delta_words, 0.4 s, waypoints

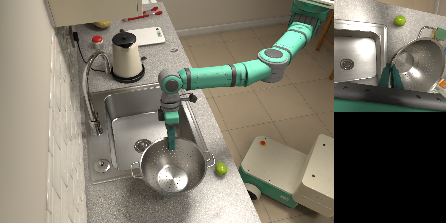R 15 974 727, 2 96 -29, 9 -29 -95, 8. Camera 2018, 0 73 68, 100 0 0

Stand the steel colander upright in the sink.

R left 30 up 9 away 139 tipnear 1 cw 13 tipleft 1 close 8
